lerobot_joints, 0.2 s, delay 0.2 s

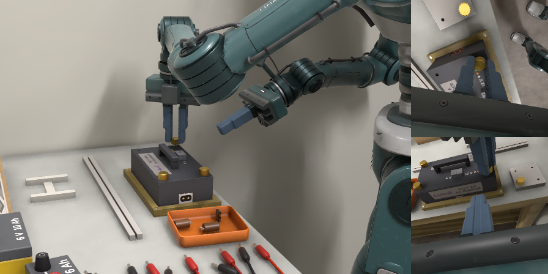R joints 7 30 -60 118 -9 -37 33, 362 27 99, 63 62 -46, 70 -71 1, 0. L joints 49 22 -67 90 -127 94 157, 448 80 83, 0 -1 -100, -99 -15 0, 16. Torso joints 510. Base. Camera -40 1138 451, 35 -89 -30, -93 -38 3
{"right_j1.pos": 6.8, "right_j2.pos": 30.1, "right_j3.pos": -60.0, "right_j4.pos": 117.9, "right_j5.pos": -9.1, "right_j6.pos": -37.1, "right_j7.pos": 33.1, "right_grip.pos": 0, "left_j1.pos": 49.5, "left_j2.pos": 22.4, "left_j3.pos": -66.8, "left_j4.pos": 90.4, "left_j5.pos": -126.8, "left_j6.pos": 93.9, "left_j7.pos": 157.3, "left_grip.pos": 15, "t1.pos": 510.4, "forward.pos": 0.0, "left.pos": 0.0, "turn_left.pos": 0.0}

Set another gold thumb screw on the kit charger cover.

{"right_j1.pos": 6.8, "right_j2.pos": 30.1, "right_j3.pos": -60.0, "right_j4.pos": 118.0, "right_j5.pos": -9.1, "right_j6.pos": -37.1, "right_j7.pos": 33.1, "right_grip.pos": 0, "left_j1.pos": 49.3, "left_j2.pos": 22.2, "left_j3.pos": -67.0, "left_j4.pos": 89.9, "left_j5.pos": -127.0, "left_j6.pos": 93.5, "left_j7.pos": 157.0, "left_grip.pos": 9, "t1.pos": 510.3, "forward.pos": 0.0, "left.pos": 0.0, "turn_left.pos": 0.0}
